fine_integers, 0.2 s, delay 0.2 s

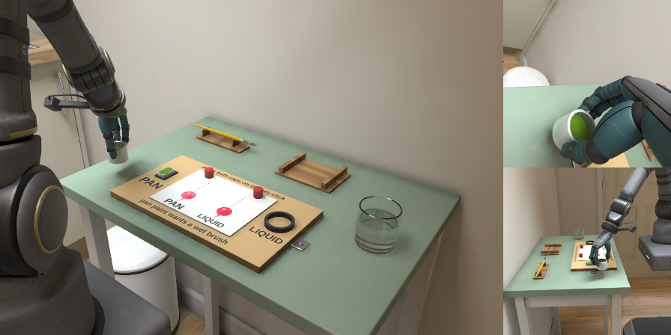R 401 288 863, 0 0 -100, 82 57 0, 34, tips 13 13 105, 20 60 106, 5 59 106. Base. Camera -77 -404 1248, 71 53 -47, 60 -80 1
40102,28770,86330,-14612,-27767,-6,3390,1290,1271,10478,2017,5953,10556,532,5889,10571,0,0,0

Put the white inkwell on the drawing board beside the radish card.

40954,20719,87577,-14035,-28071,-6,1836,1389,2823,10179,1918,5303,10356,533,5088,10270,-6,-15,-1
